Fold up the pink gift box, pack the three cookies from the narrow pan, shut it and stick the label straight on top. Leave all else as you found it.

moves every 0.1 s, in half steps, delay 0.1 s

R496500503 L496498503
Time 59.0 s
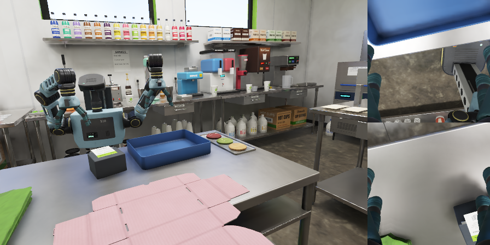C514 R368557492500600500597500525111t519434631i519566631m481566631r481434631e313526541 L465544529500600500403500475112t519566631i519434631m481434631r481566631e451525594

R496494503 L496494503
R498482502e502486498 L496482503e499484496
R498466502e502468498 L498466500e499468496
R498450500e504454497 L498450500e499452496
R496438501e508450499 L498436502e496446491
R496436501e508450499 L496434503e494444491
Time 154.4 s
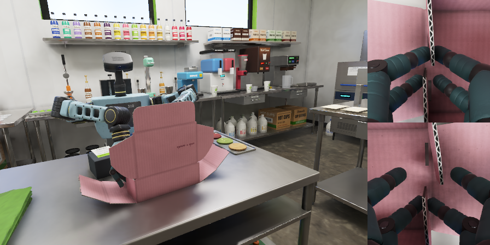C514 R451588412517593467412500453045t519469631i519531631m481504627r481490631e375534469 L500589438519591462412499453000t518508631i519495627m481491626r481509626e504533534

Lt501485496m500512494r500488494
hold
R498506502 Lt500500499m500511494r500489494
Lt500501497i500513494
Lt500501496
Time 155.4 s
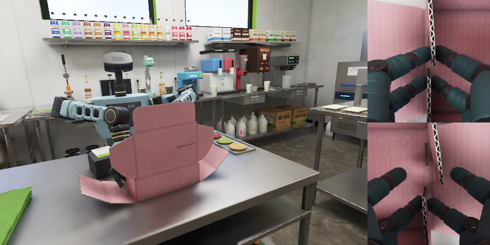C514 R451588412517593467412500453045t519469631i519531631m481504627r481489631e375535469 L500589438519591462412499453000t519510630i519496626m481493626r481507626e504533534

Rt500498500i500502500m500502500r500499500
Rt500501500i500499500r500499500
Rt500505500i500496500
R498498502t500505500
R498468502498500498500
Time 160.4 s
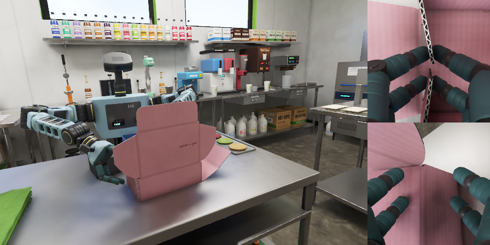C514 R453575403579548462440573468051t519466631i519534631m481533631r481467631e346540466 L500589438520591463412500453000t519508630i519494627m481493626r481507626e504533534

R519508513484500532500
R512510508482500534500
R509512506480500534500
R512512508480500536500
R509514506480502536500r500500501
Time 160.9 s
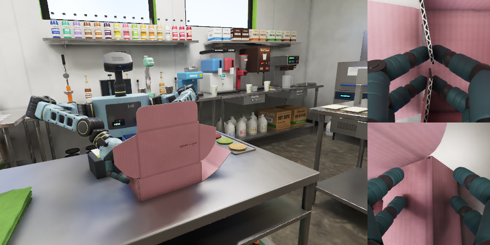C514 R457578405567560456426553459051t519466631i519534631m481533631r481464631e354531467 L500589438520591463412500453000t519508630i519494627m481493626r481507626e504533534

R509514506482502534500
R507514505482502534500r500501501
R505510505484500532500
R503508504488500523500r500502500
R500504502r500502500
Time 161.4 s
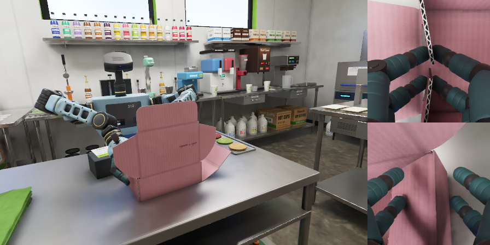C514 R458580406552568448416530455051t519466631i519534631m481533631r481464631e363527469 L500589438519591462412499453000t519508630i519494627m481493626r481507626e504533534

Rr500502500
Rr500502500
Rr500502500
hold
R505502503497500505500t500505500i500495500m500495500r500501500
R514506508494498509500r500500499
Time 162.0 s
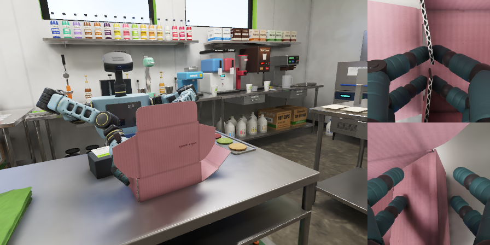C514 R458580406551568447415528455051t519466631i519534631m481533631r481465631e364526470 L500589438519591462412499453000t519508630i519494627m481493626r481507626e504533534

R518510509491498516500t500505500i500495500r500499500
R513512506490500520500t500505500i500495500m500496500
R505510503490500520500t500505500i500495500m500500501
R500510500489500518500t500505500i500495500e523510502
R496510499490500514500t500505500i500498500e516510499
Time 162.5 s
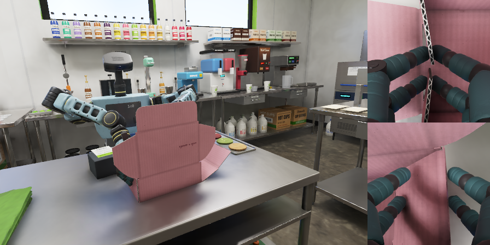C514 R460582406542570443413514453035t519475631i519527631m481531631r481464631e370526471 L500589438519591462412499453000t519508630i519494627m481493626r481507626e504533534

R496512499492500514500t500505500i500500499e514510499
R494510499492500512500t500505500i500501500e514506501
R494510499494500511500t500505500
R494510499494500509500t500505500
R491510498495500507500t500505500
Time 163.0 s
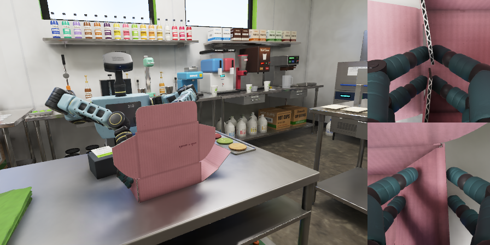C514 R459584406536571439412504452027t519483631i519527631m481530632r481464631e372527471 L500589438519591462412499453000t519509630i519494627m481493626r481507626e504533534

R491510498497500505500t500505500
R491508498t500504498i500492498m500492498r500508499
Rt500511494i500478493m500477493r500523495e499516492
R493504497t500519490i500467486m500466486r500535489
R494502499t500520489i500467484m500469486r500531489
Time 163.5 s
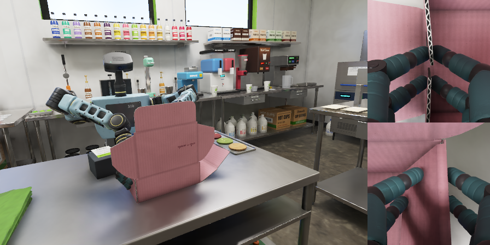C514 R458586405534571438412500452014t519489629i519520630m481520629r481476629e372528470 L500589438519591462412499453000t519508630i519494627m481493626r481507626e504533534

R496498501i500474487m500477489r500516495
R498496502t500515492i500478489m500481492r500511497
Rt500512495i500483493m500486495r500505499
Rt500514493i500479491m500483493r500510497
R498496502t500517491i500476488m500479490r500514495
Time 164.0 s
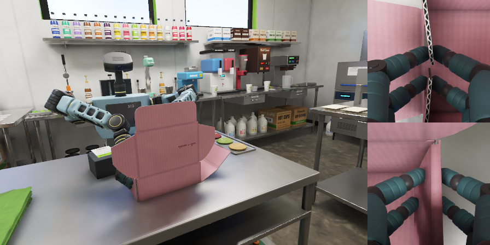C514 R457586405534571438412500452009t519490628i519516629m481516629r481481629e371528470 L500589438519591462412499453000t519508630i519494627m481493626r481507626e504533534

Rt499518490i500474487m500478489r500516494
Rr500515494
Ri500475487
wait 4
R498498500
hold
hold
hold
R496496503
R496494503
hold
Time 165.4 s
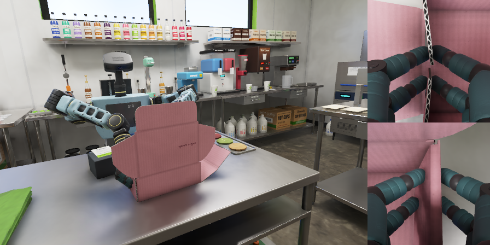C514 R457586405534571438412500452009t518491628i519516629m481516629r481482628e371528470 L500589438519591462412499453000t519508630i519494627m481493626r481507626e504533534

hold
hold
R498494500
R498492500
hold
hold
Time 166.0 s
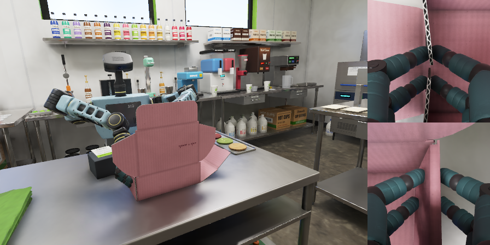C514 R457585405534571438412500452009t518490628i519516629m481516629r481482628e370528470 L500589438519591462412499453000t519509630i519494627m481493626r481507626e504533534

hold
R498498502503500495500
R498500502506500491500
R498502502508502486500
R498502502509502484500t501518491m499477488r499514495
R498500502509502482500
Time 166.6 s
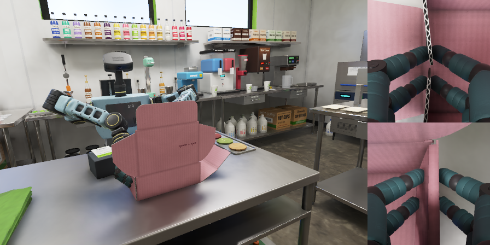C514 R457585405537571440412506452009t518490629i519515628m481516629r481483628e368528469 L500589438519591462412499453000t519508630i519494627m481493626r481507626e504533534

R498498502509500482500
R498498502509500482500t500520489i499478488m499477488r499512495
R500498502509502484500i499479489m499477488r499510496
R500498502t500519490m499477488r499508496
R500498502504502491500
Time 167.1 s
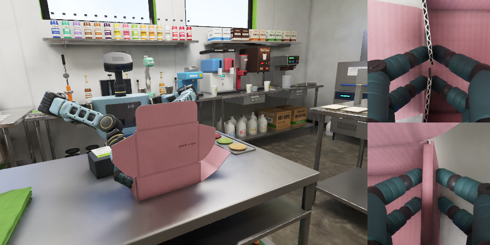C514 R457585405545570444414518452007t518489629i519513628m481517628r481486628e364530468 L500589438519591462412499453000t519508630i519494627m481493626r481507626e504533534

Ri499480490m499476488r499506498
R500496502501502496500
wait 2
Rt501510496i500490496m500487495r500503499
Rt500501500i500500499m500499500r500500499
Rt500498500i500502500m500502500r500498500
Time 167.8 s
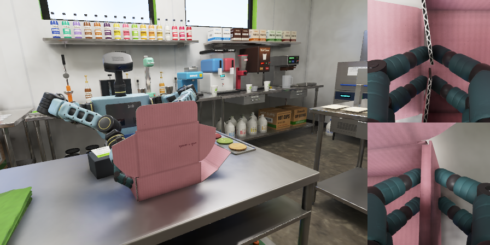C514 R457585405547569445414520452008t518488630i519513628m481517628r481486628e364530468 L500589438519591462412499453000t519508630i519494627m481493626r481507626e504533534

Rt500496500i500504500m500504500r500496500
Rt500487500i500510501m500510501r500489502
Rt500486500i500513501m500512501r500486502
Rt500490501i500512502m500511502r500486502
Ri500506502m500502501r500489502
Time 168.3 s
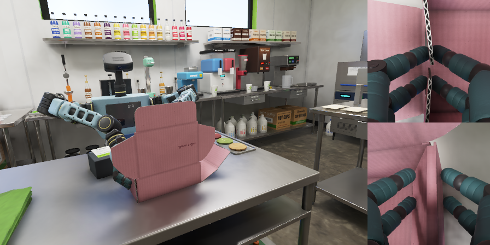C514 R457585405547569445414521453034t518474630i519524629m481529630r481473630e364530468 L500589438519591462412499453000t519508630i519494627m481493626r481507626e504533534

Rm500498501r500492502
hold
R500502502500500508500m500498500r500499500
R503506506500498520500r500501500
R505508507498498531500r500503500
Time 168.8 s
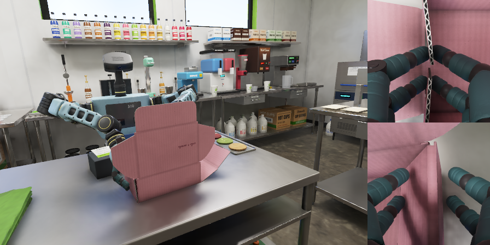C514 R457585405545570445414519453040t518472631i519529631m481529631r481463632e366530468 L500589438519591462412500453000t519508630i519494627m481493626r481507626e504533534

R508510509499498537500r500504500
R508512509500500541500r500505500
R506514509500500541500r500505499
R506514509500502541500r500505499
R505514507500502541500
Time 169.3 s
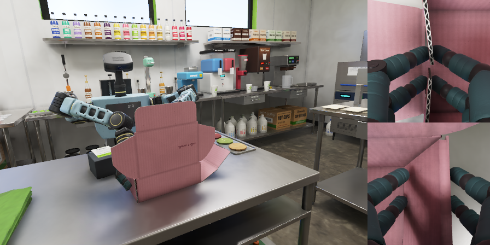C514 R458588406525580445412495452040t518472631i519528631m481528631r481467631e379532471 L500589438519591462412499453000t519508630i519494627m481493626r481507626e504533534

R503512507500502533500r500504500
R501508506500500520500r500503500
R499502504
Ri500499500
Rr500501500
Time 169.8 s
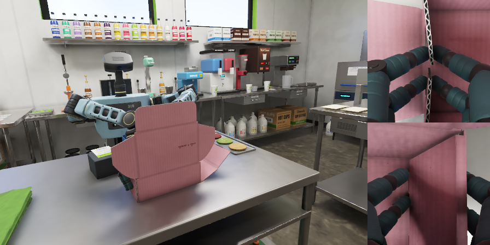C514 R459590407510583445414479453041t518472631i519529631m481528631r481470631e387534474 L500589438519591462412499453000t519508630i519494627m481493626r481507626e504533534

hold
Rt500505500
Rr500501500
Rt500505500r500500501
Rt500505500r500499500
Rt500505500r500500499
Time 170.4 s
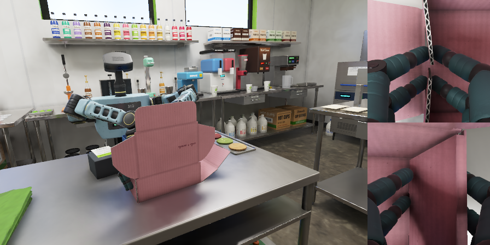C514 R459590407510583445414479453035t518477631i519529631m481528631r481470631e387534474 L500589438519591462412499453000t519508630i519494627m481493626r481507626e504533534

Rt500505500r500500499
Rt500505500
Rt500505500
Rt500505500
Rt501507497i500486497m500486497r500513498
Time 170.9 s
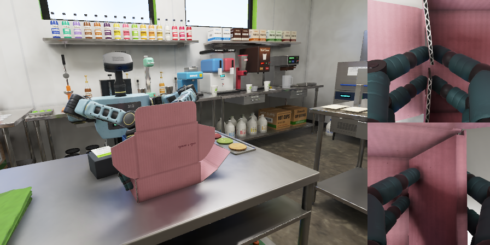C514 R459590407510583445414479453028t518484631i519529631m481528631r481469631e387534474 L500589438519591462412499453000t519508630i519494627m481493626r481507626e504533534

Rt501515492i500471490m500472491r500527492
Rt500521488i500462482m500465484r500535485
Rt500517491i500467484m500474488r500526489
R499498504t500514493i500473487m500480491r500519492
Rt500511494i500478489m500485493r500510496
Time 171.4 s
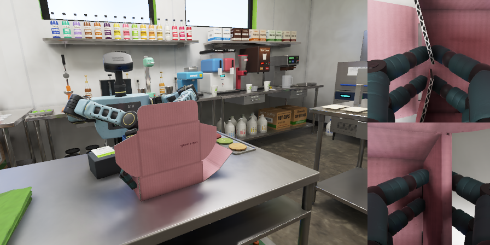C514 R459590406510583445414479453003t519495626i519514628m481510626r481490625e387534474 L501590438519591463412500453000t519508630i519494627m481492626r481507625e504533534

R496498503502500498500
R496498501501500496500r500511495
R494498501503500493500
R494496501504500491500
R492496500506500489500
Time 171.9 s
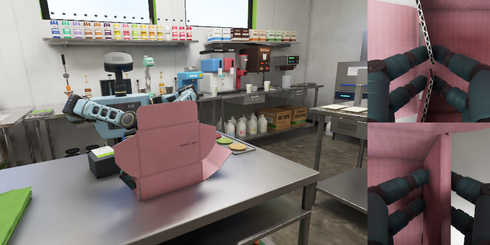C514 R458590406512584446414482453003t519494626i519514628m481510627r481490626e385534473 L501590438519591463412500453000t519508630i519494627m481492626r481507625e504533534

R492498500508500486500t500509495i500482491m500488494r500508497
R492498500507500484500t500512494i500479489m500485492r500511495
R494498499509500484500m500485493
R494498499509500484500i500480490
R496498499509502484500i500481490
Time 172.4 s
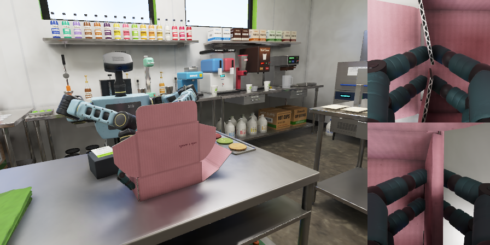C514 R457590406520585451413493452003t519493627i519512627m481510627r481490626e379534471 L500589438519591462412499453000t519508630i519494627m481492626r481507626e504533534

R496498501507502484500
R496498503506502487500
R496498503504500489500t500515492i500483491r500509495
R498498502505500493500
R498498500503502495500
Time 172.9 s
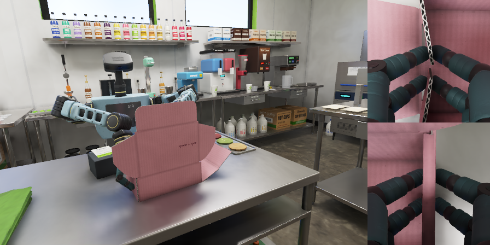C514 R457590406528585455413503451003t518492628i519511627m481511627r481491626e375534469 L500589438519591462412499453000t519508630i519494627m481492626r481507626e504533534

hold
hold
hold
R500496500483502497500t500510495i500491496m500491496r500502499
R500494500469502496500t500506497i500496498m500496498r500497501
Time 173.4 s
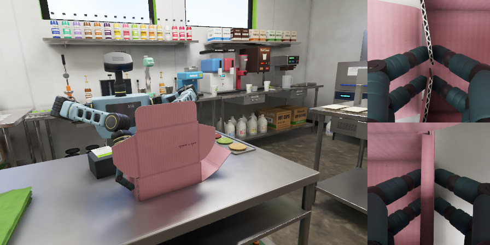C514 R457590405529584454413503452004t518492628i519511627m481511627r481490626e375534469 L500589438519591462412499453000t519508630i519494627m481492626r481507626e504533534

R500494502456500494500t500504498i500499500m501500500r500493502
R501494504456500494500t500503499i500501501m500503502r500491503e489478504
R503500504467500496500t501509498i501497500m501498501r500502500
R503506504481500495500t501507498i501497499m501499500r500504499e497510494
R502512502489500498500t500506499r500504499
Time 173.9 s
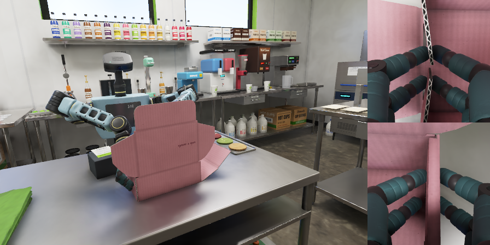C514 R457588405531569435413494452005t518493629i519515629m481513628r481487628e372530470 L500589438519590462412499453000t519508630i519494627m481492626r481507626e504533534

R500516500491502498500t500506499i500495499m501498500
R500518500491502496500m501499500r500500501
R500518500489502496500
R500520500t501505498i500494498m500496499
R500522500489502496500
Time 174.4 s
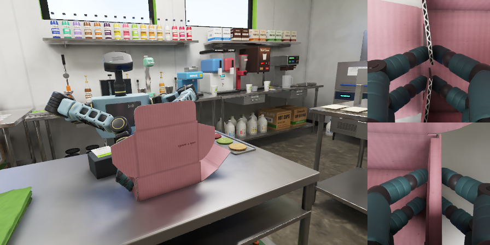C514 R457589405531569435413494451005t518493630i519515630m481514629r481488628e371531469 L500589438519591462412499453000t519508630i519494627m481492626r481507626e504533534

R500522500487502494500
Rt500504498i500494498m500497499
R500522498r500499500
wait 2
R500510498497502493500
R500500498506504489500
